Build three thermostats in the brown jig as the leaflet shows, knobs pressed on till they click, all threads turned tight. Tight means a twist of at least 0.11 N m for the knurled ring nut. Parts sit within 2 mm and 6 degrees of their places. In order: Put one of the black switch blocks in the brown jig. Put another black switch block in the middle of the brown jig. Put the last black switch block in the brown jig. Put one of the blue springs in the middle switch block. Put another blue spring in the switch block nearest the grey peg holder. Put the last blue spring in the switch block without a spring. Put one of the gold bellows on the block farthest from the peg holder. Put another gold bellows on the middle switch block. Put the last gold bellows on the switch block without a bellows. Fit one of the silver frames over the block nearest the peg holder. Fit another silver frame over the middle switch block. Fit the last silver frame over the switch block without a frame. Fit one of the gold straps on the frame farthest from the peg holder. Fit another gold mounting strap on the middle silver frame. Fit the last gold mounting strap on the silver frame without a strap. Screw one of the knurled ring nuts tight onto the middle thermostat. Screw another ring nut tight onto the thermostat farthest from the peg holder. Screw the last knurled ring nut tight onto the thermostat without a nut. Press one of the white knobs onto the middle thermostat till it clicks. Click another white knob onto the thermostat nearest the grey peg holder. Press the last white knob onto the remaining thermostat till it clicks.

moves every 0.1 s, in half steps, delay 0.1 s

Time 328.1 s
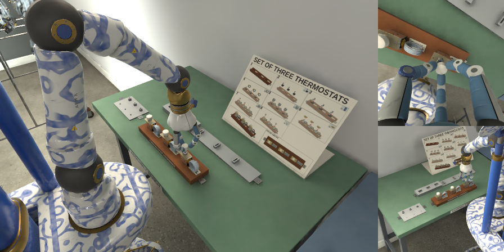C540 R492653404505600497555495417020t500483647i516509646m485509647e439540368

R500504500
R501506498
R500506500
R500504500
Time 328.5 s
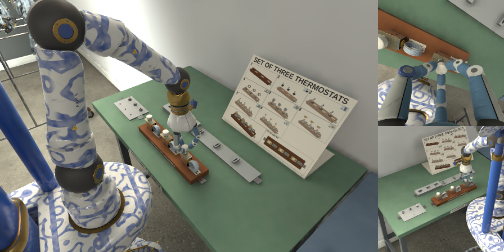C540 R492654404505600497555495417020t500483647i516509646m485509647e439541369

hold
hold
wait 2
Rt500509496i489495495m510492494
Rt500515493i483491491m517488490
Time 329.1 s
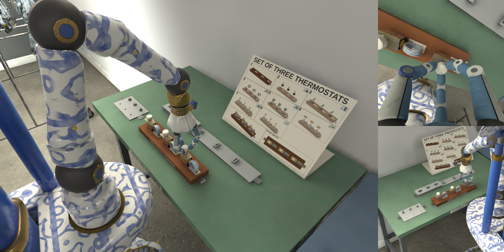C540 R492654404505600497555495417020t500483647i516509646m485509647e439541369

R500504500t500517491i480489488m520487487
R500510500
R500516500
R500518500
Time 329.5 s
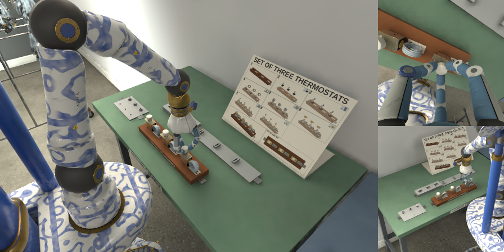C540 R492656404505600497555495417018t500484646i515510646m485508646e439541371

R500518500m521488487
R501518498i480488488m522488487
R501522498t500519490i477486486m524486484
R500526500t500521488i475485483m526485482
